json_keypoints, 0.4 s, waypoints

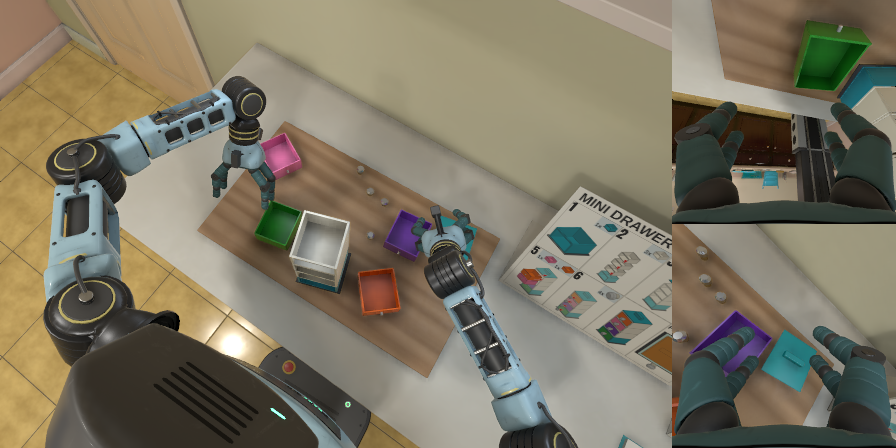R 569 -94 974, 68 22 -70, 57 -75 32, 60, tips 18 -38 131, 19 38 131, -19 38 131, -19 -38 131. L 407 318 995, -51 -15 -85, 26 -96 1, 98, tips 19 57 131, 19 -57 131, -19 -56 131, -19 56 131. Base. Camera 160 -69 1855, 31 19 -93, 50 -86 0
{"right": {"points": [487.8, -120.2, 1058.1, 546.1, -64.0, 960.9, 592.1, -124.3, 986.7], "thumb": [18.4, -38.3, 130.8], "index": [18.6, 37.9, 130.9], "middle": [-18.6, 37.9, 131.0], "ring": [-18.6, -37.9, 130.8]}, "left": {"points": [468.4, 335.2, 1096.6, 422.4, 260.9, 995.5, 391.4, 374.3, 994.6], "thumb": [18.8, 56.6, 130.9], "index": [18.6, -57.2, 131.3], "middle": [-18.6, -56.1, 131.5], "ring": [-18.6, 56.2, 131.4]}, "base": [0.0, 0.0, 0.000]}

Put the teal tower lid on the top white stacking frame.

{"right": {"points": [521.0, -144.9, 1018.0, 594.8, -91.4, 930.3, 613.9, -169.0, 935.5], "thumb": [18.4, -38.0, 130.5], "index": [18.6, 38.3, 130.7], "middle": [-18.6, 37.9, 130.8], "ring": [-18.6, -38.3, 130.8]}, "left": {"points": [468.4, 335.3, 1096.5, 422.3, 261.3, 995.4, 391.4, 374.1, 994.6], "thumb": [18.8, 56.6, 130.7], "index": [18.6, -56.6, 130.6], "middle": [-18.6, -56.4, 131.0], "ring": [-18.6, 56.6, 130.9]}, "base": [0.0, -0.1, 0.000]}
